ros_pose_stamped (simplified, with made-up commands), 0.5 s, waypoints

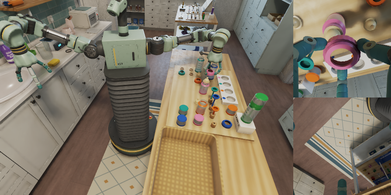R 321 -468 302, 0 0 -100, 0 100 0, 142, tips 0 -82 147, 71 41 147, -71 41 147. L 208 565 188, 0 1 -100, -99 15 0, 51, tips 0 33 146, 29 -17 146, -29 -17 146. Base. Camera 1047 31 780, -73 8 -68, 12 99 0
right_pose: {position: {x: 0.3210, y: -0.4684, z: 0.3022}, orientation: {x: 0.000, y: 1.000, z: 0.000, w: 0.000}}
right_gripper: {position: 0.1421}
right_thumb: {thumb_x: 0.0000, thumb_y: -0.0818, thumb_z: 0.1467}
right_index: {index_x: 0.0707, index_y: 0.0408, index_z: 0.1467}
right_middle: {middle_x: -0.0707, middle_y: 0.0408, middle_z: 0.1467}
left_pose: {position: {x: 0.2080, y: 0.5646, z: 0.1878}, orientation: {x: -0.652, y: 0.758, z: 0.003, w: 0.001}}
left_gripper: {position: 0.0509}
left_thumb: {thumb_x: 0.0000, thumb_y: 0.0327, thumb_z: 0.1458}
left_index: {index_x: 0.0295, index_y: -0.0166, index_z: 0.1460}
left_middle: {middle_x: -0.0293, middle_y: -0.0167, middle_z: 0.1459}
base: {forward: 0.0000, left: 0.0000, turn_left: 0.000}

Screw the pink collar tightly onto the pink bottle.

right_pose: {position: {x: 0.3208, y: -0.4683, z: 0.3024}, orientation: {x: 0.000, y: 1.000, z: 0.001, w: 0.000}}
left_pose: {position: {x: 0.2204, y: 0.5506, z: 0.1786}, orientation: {x: -0.671, y: 0.741, z: 0.000, w: 0.000}}
left_gripper: {position: 0.0361}
left_thumb: {thumb_x: 0.0000, thumb_y: 0.0123, thumb_z: 0.1384}
left_index: {index_x: 0.0032, index_y: -0.0021, index_z: 0.1345}
left_middle: {middle_x: -0.0033, middle_y: -0.0022, middle_z: 0.1337}
